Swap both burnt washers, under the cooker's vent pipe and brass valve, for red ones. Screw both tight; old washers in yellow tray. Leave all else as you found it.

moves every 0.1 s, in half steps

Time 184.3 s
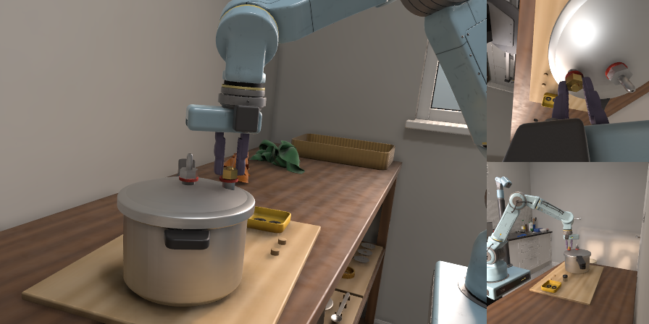C512 R501539407500600500401500487020e573459432

R500502490498604501500
R499502491498604501500
R498502490498604501500
R496500491498604501500
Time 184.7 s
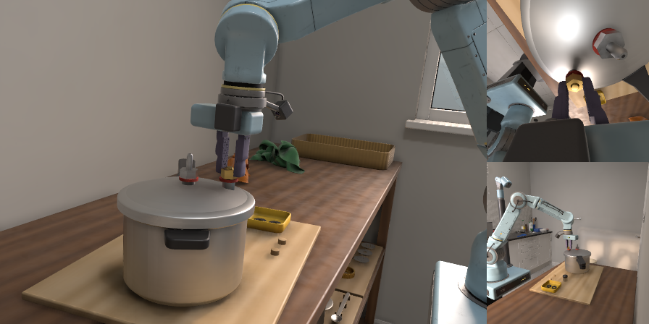C512 R501539405500600500421500562020e574459426

R494500492498606501500
R493500493498604501500
R491500494498604501500
R490500497498606501500
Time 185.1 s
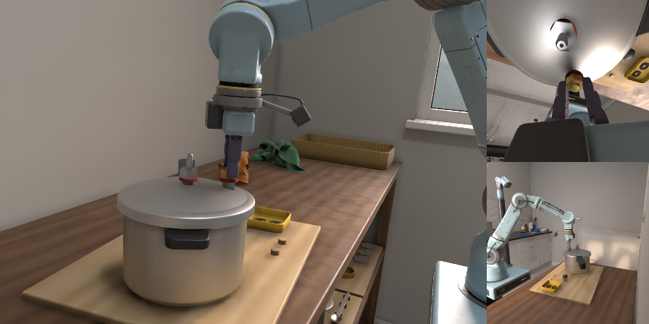C512 R499540404501600500490500599020e573459421

R490500497498608501500
R490500500498610501500
R491500501498610501500
R491500504498608501500
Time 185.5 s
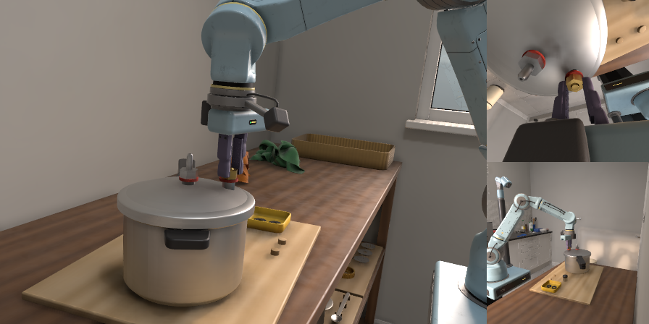C512 R497540404501600501567499575020e573460416

R492500506498610501500
R495502506498610504500
R496502508498608504500
R499504508498610501500
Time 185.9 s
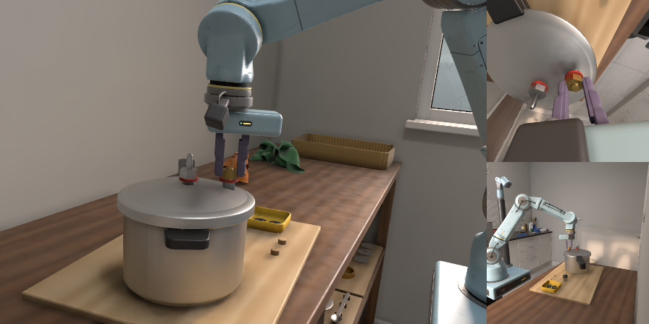C512 R496540406500600501600500500020e572461411

R499504508498608501500
R500504507498588501500e504504475
R501504504498566501500
R502504503498552501500
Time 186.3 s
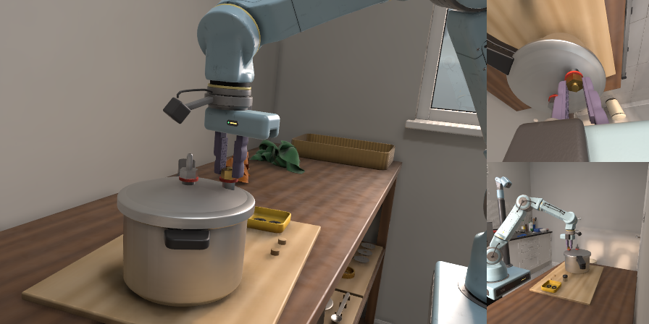C512 R496540408501600501582500442020e573462406

R502504503498544501500
R501504502498538501500
R501504502498534501500
R501504502498522501500
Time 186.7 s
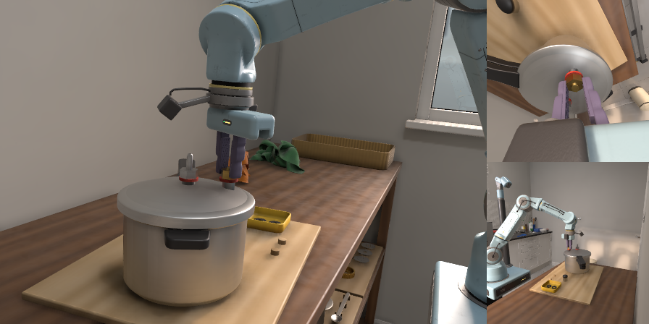C512 R496540408500600500564500424020e573462404

hold
hold
R500504500500504500513
hold
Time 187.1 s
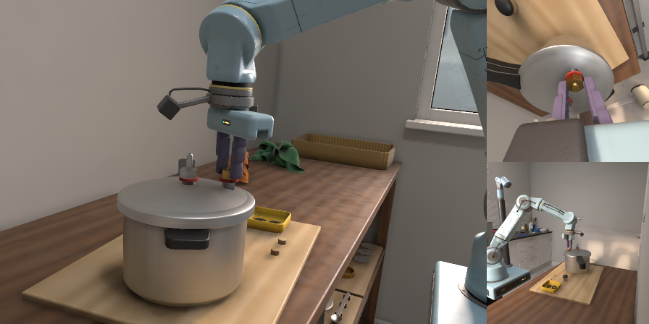C512 R496540408500600500563500422028e573462404

hold
R502502499
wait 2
R500498500500500500510
R498496504
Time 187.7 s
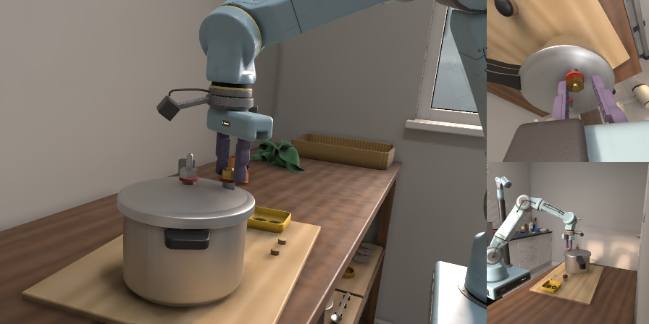C512 R496540408500600500562500422036e573462404

R498492504
R498488501
R500480500
R501472504500496500500
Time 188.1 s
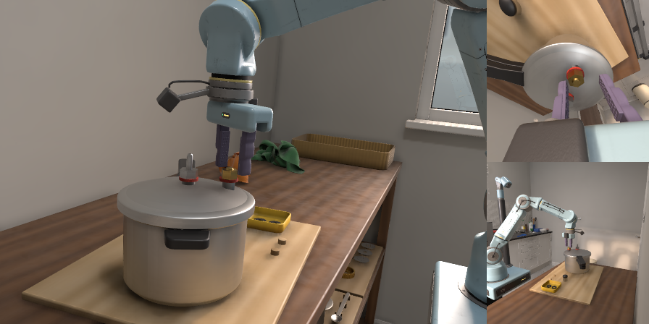C512 R496537409500600500563500422043e574462405

R503474529500476500500
R507482559502452499500
R510500576502432499500
R510516581500418500500
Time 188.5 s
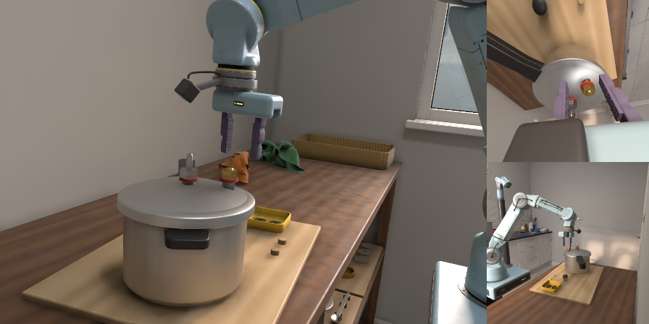C512 R498534422500600500589500454043e575459412

R512532580500410500500
R510550574502406499500
R508564563502402499500
R505582553502398499500
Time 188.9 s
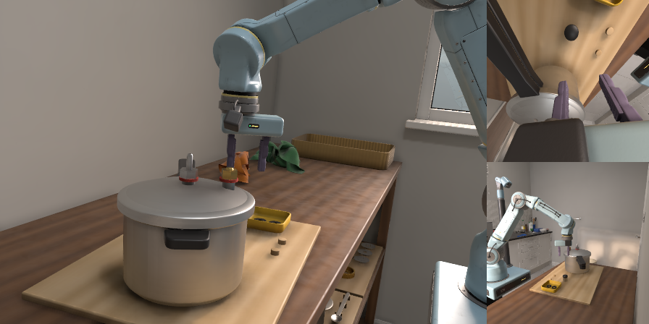C512 R500546437500600500597500524043e573459422

R506592540503396500500
R503594525501392502500
R502584513500396500500
R500562507502414499500
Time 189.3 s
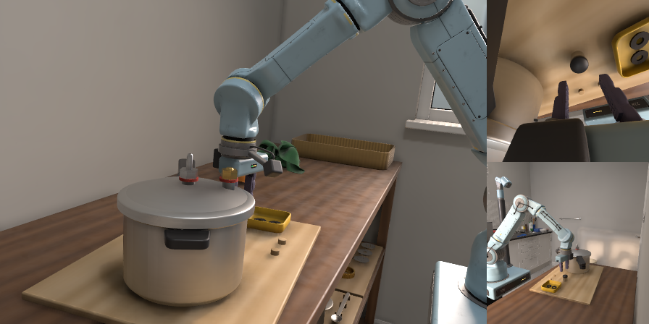C512 R500566442500600500551500586043e565464432

R501538502502440499500
R500516500500470500500
R500504500500492500500
hold
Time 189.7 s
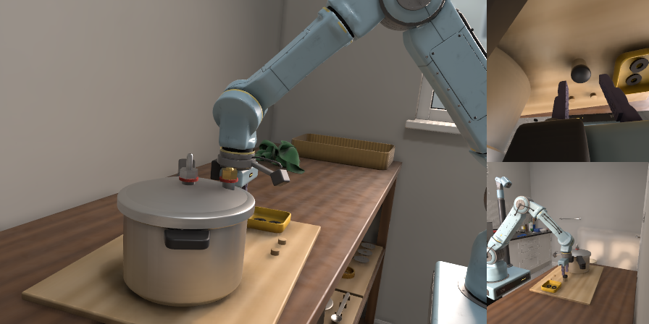C512 R500569442500600500532500595043e563466435

hold
R501514502501500502500
R501528502
R500532500
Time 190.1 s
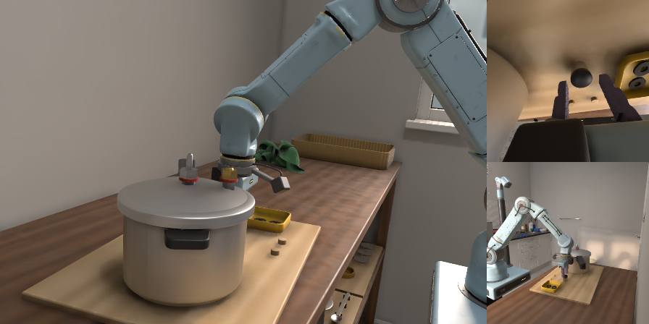C512 R501573442500600500532500595043e562467435

R501530502
R502518503
R502506506
R501502504
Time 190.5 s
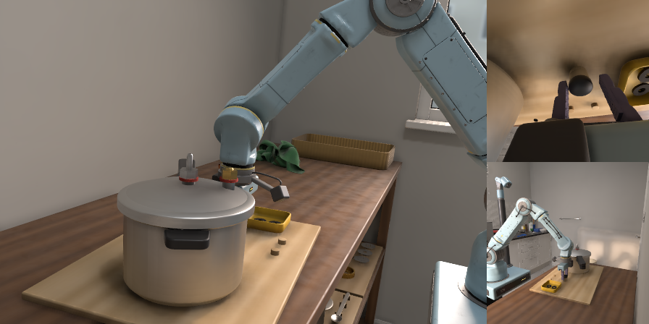C512 R501576443500600500532500595043e560469435

hold
R500500500
hold
R500500500500500500460
R500500500500500500460
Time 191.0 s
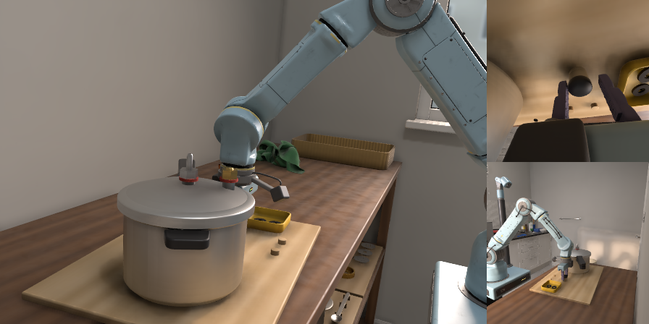C512 R501576443500600500532500595039e560469435

R500500500500500500460
R500500500500500500466
hold
hold
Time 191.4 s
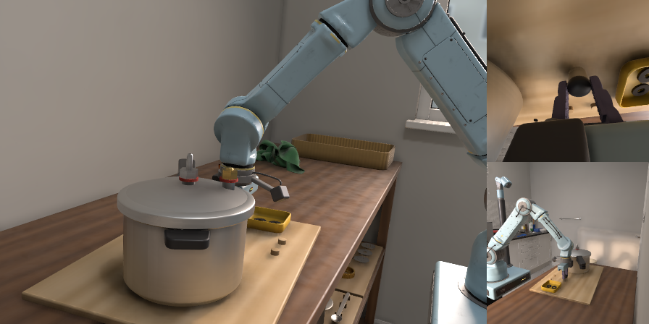C512 R501576443500600500532500595030e560469435

hold
hold
R500486500
R500470500
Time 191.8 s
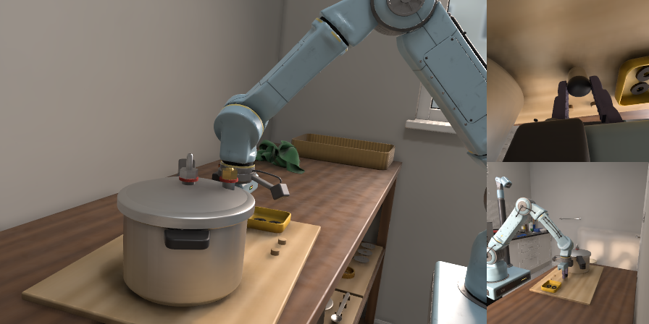C512 R501574443500600500532500595030e561469435

R502454499
R498442497
R495422489
R491406480
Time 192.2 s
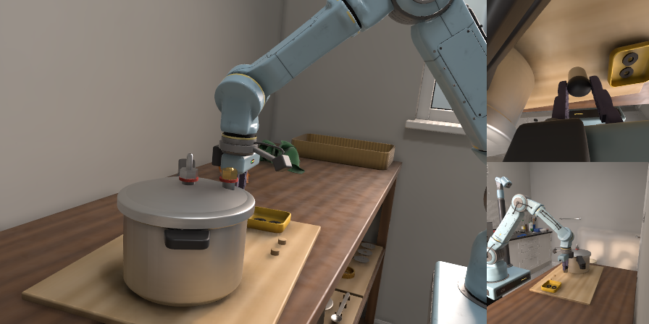C512 R500560441499600500532500595030e567464434

R487402468
R483406458
R479412446
R475420437
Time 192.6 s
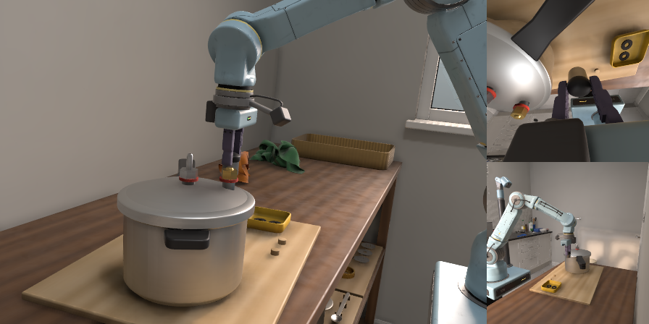C512 R496539431500600500532500595030e573460429

R471428430
R467438425
R465448419
R463456413
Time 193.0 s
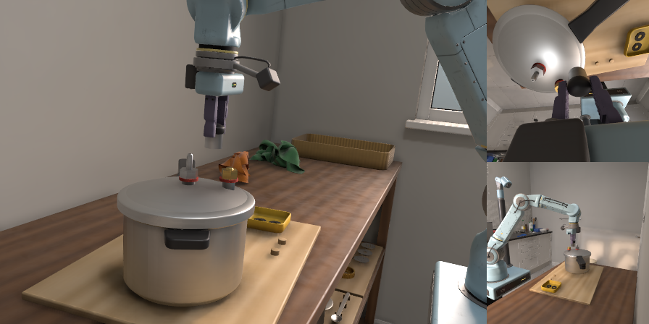C512 R489526414500600501532499595030e570461423

R466470416
R469486424
R478502447497500500500
R487510470
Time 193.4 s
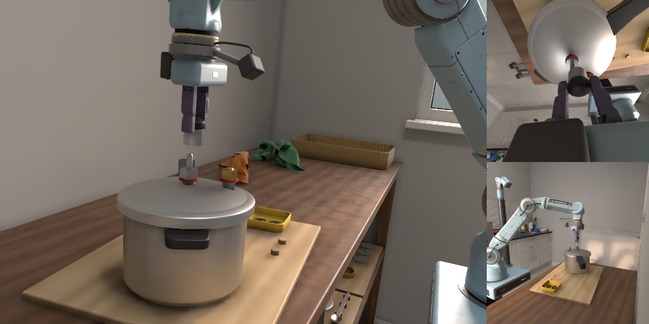C512 R483524400500600500532500595030e563467416

R495508489
hold
hold
hold
R500502500
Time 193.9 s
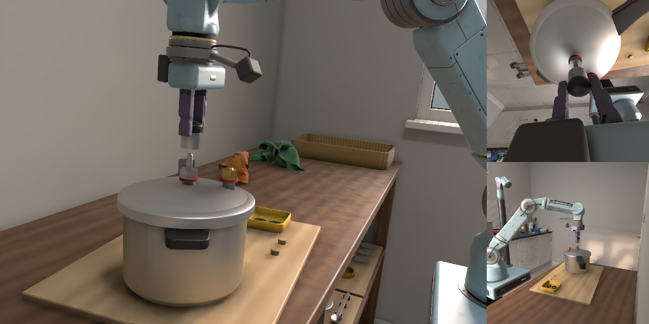C512 R483525399500600500532500595030e562467416

R502506499
R502510499
R502510499
R500510500
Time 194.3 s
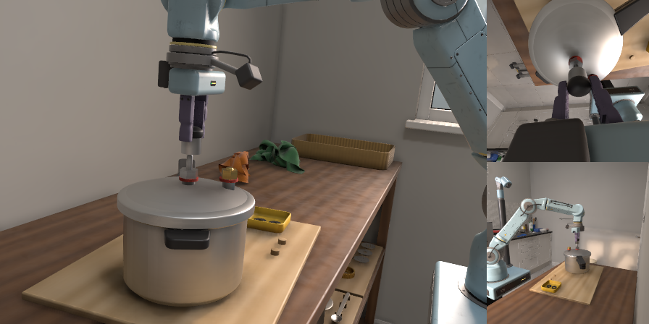C512 R483527399500600500532500595030e562467416

R500510500
R500510500
R500510500
R502510499
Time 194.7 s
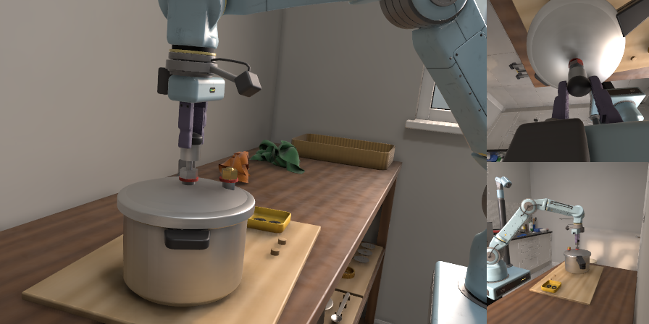C512 R483529399500600500532500595030e562467416

R502510499
R502510499
R500510500
R500510500
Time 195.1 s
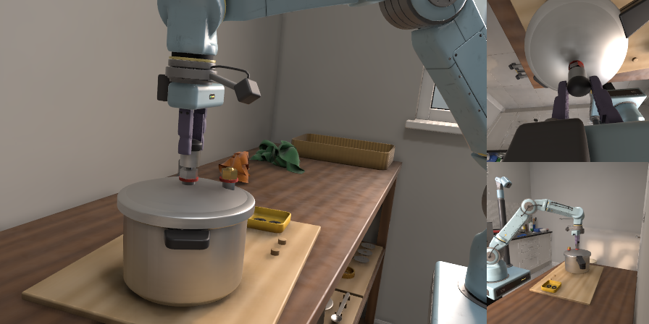C512 R483532399500600500532500595030e562468416

R502510499
R502510499
R502510499
R502514499
R500518500
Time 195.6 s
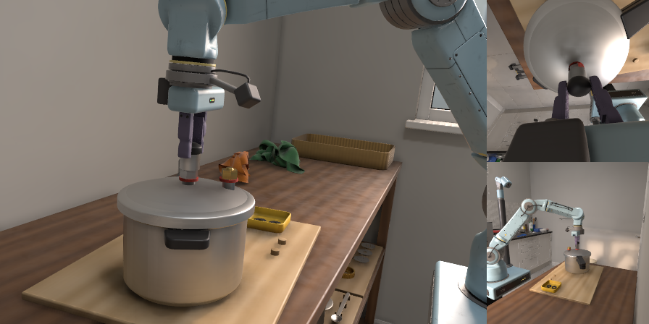C512 R483533399499600500532500595030e562468415

hold
R502514499
R502510499
R502506499
R502502499
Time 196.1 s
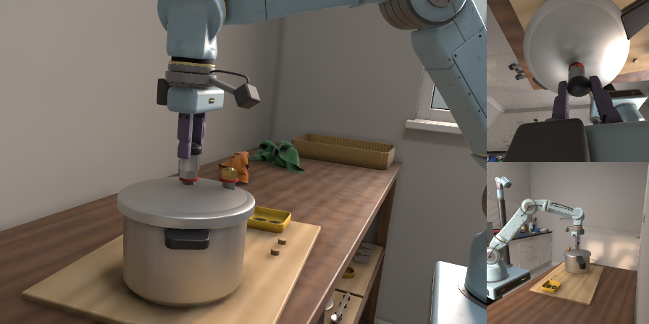C512 R483533399500600500532500595030e562468415

R502498499
R502496499500500500500
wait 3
R502496499500500500514
hold
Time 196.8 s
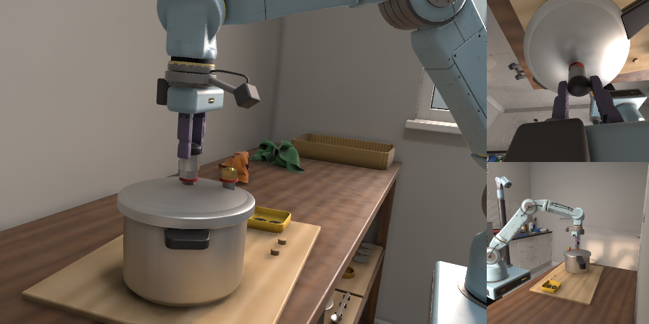C512 R483533399500600500532500595035e562468415

hold
hold
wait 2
R500500497
R499496496
